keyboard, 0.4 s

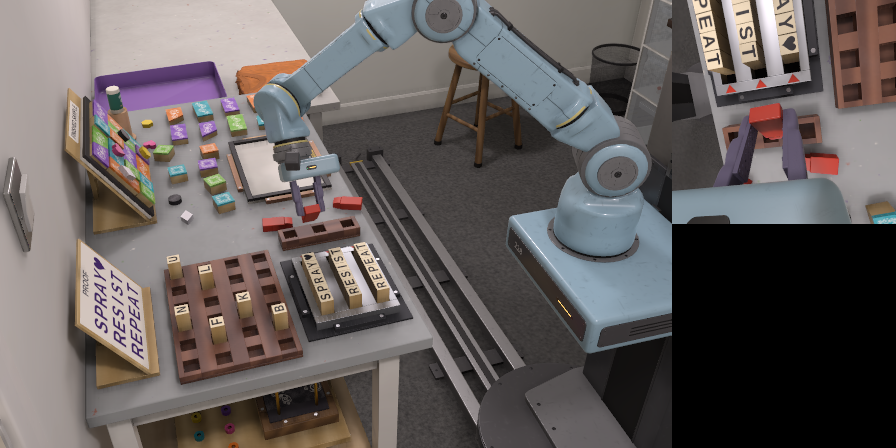R -80 716 1051, 16 84 -51, -95 0 -31, 27. Base. Camera 794, -2 58 81, 100 3 0

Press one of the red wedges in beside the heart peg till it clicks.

> a8 r16 s30 k22 e1 l7 x27
